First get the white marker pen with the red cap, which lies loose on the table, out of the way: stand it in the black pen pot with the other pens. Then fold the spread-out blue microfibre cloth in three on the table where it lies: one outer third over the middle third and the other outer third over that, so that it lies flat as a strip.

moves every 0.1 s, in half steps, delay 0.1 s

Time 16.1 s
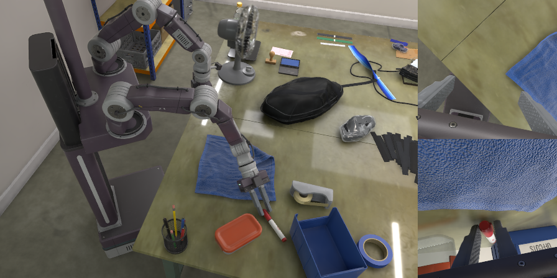C548 R553785406537562431588500547025e493689456 L491753521500600500535500406110e441647535

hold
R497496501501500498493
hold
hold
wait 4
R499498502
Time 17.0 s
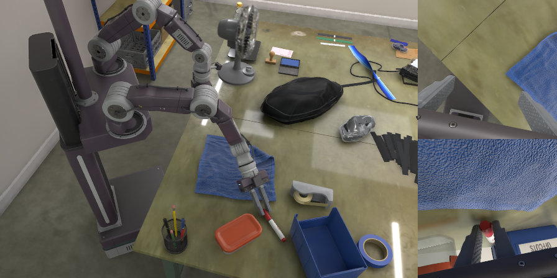C548 R552785406537562431588500547020e493688456 L491753521500600500535500406110e441647535

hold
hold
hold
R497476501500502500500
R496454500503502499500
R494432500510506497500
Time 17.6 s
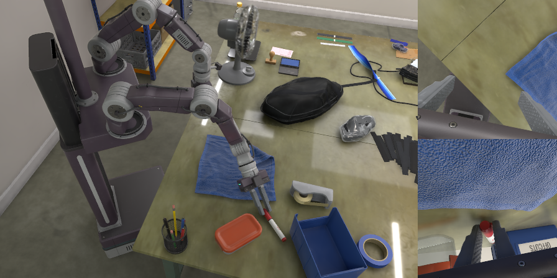C548 R553782406537562431588499547020e493684456 L491753521500600500535500406110e441647535

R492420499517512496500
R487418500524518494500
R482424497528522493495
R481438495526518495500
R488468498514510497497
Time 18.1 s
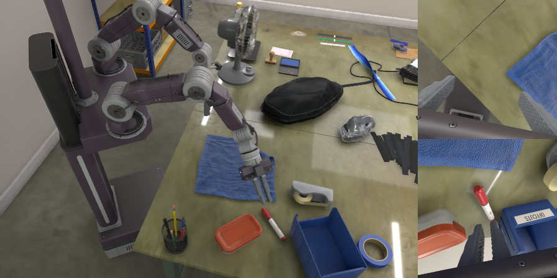C548 R551764406533571438593488535008e488666453 L491753521500600500535500406110e441647535

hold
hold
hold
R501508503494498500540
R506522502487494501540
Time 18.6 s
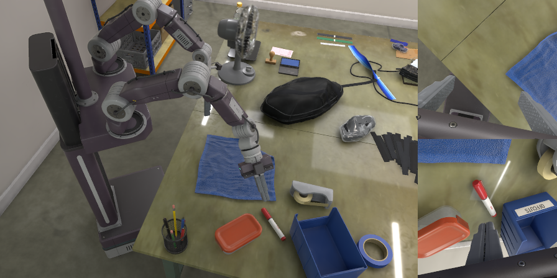C548 R549761405531574441594485531000e486663452 L491753521500600500535500406110e441647535

R512540502480492503540
R516552504473490503540
R514556503469488503500
R510552502471488502500
R504546501480490501500
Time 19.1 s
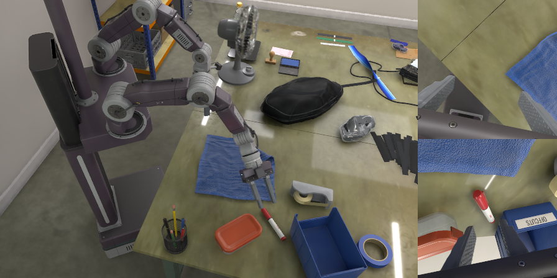C548 R553772406534563430592495540042e491678456 L491753521500600500535500406110e441647535

R499534502489494500500
R499518502
hold
hold
hold
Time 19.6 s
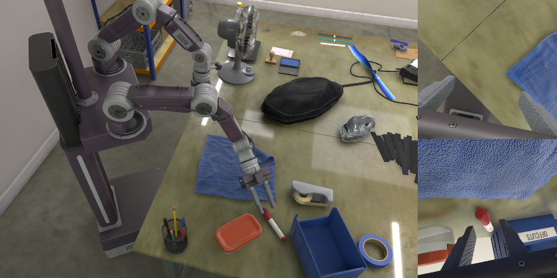C548 R554780406537556426590500544042e493689458 L491753521500600500535500406110e441647535

R495508502500498500500
R495520502
R495520502
R497516501
R497510501
